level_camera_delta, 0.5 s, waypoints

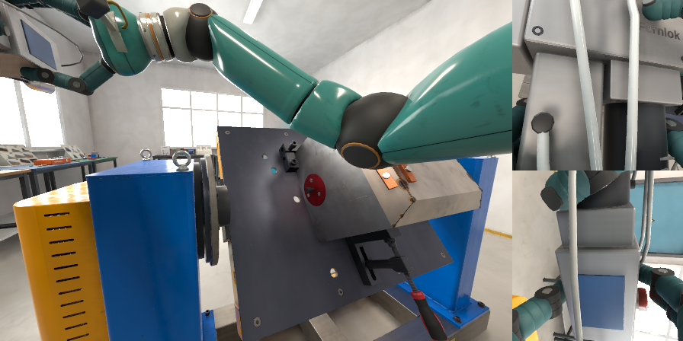R -305 -128 246, -94 22 -26, -20 -97 -10, 61, tips 0 -30 146, 12 39 149, -12 56 147. L -300 -104 159, 3 82 58, 85 -32 41, 71, tips 0 51 144, 12 -39 146, -12 -36 145. Base. Head -20 8. Camera 1084, 0 14 99, 100 0 0

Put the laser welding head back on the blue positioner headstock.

R501498498501500500485t500512497i500483498m500500500 L501494495499500502485t500472497i500523496m500521497 B587481503
